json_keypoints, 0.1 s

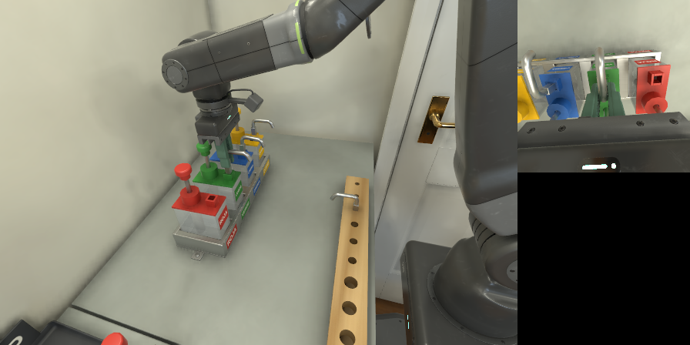R 593 -71 172, -3 -1 -100, -2 100 0, 11. Base. Camera 342 376 516, 29 -74 -61, -95 -32 -7
{"arm": {"points": [597.6, -70.1, 292.4, 593.6, -86.1, 172.5, 593.1, -55.4, 172.4]}, "base": [0.0, 0.0, 0.000]}

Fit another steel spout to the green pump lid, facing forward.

{"arm": {"points": [596.6, -69.9, 290.2, 592.6, -80.5, 170.4, 592.3, -60.5, 170.3]}, "base": [0.0, 0.1, 0.000]}
